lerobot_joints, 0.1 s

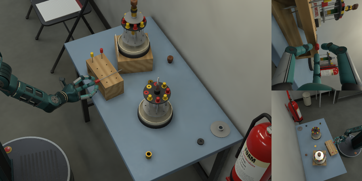R joints 10 -4 51 87 -46 -75, 463 80 101, 95 30 0, 19 -61 77, 30, tips 0 -23 152, 21 12 152, -20 12 152. Torso joints 818. Base. Camera 362 -1072 1503, 16 60 -79, 97 -25 1
{"j1.pos": 10.4, "j2.pos": -4.1, "j3.pos": 51.3, "j4.pos": 87.3, "j5.pos": -46.2, "j6.pos": -74.8, "grip.pos": 20, "thumb_x.pos": 0.0, "thumb_y.pos": -23.1, "thumb_z.pos": 152.4, "index_x.pos": 20.5, "index_y.pos": 11.9, "index_z.pos": 152.3, "middle_x.pos": -19.9, "middle_y.pos": 11.5, "middle_z.pos": 152.4, "t1.pos": 817.6, "forward.pos": 0.0, "left.pos": 0.0, "turn_left.pos": 0.0}

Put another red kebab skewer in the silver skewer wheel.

{"j1.pos": 8.9, "j2.pos": -2.3, "j3.pos": 49.5, "j4.pos": 88.2, "j5.pos": -45.1, "j6.pos": -74.8, "grip.pos": 21, "thumb_x.pos": 0.0, "thumb_y.pos": -23.2, "thumb_z.pos": 152.3, "index_x.pos": 20.3, "index_y.pos": 12.3, "index_z.pos": 153.0, "middle_x.pos": -19.7, "middle_y.pos": 11.2, "middle_z.pos": 152.4, "t1.pos": 817.6, "forward.pos": 0.1, "left.pos": 0.0, "turn_left.pos": 0.0}
